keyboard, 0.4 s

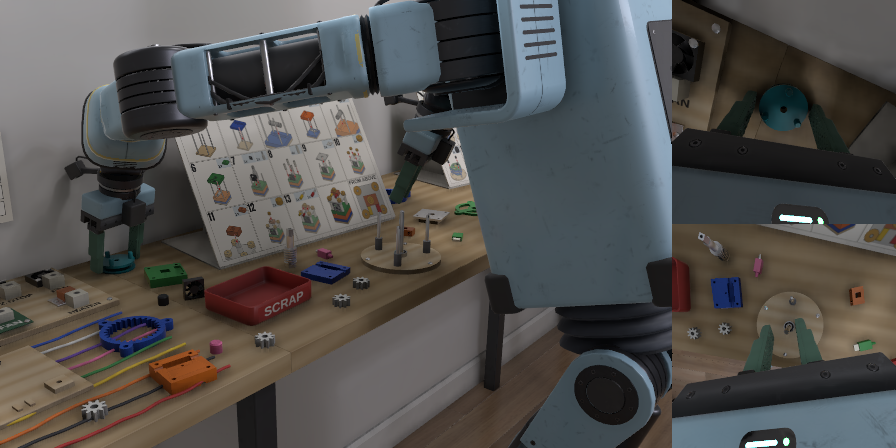R 107 310 1150, -37 92 14, 36 0 93, 29. L -364 411 1114, -18 98 11, 54 0 84, 68. Base. Camera 429, 0 30 95, 100 0 0

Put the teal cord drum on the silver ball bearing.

L> f9
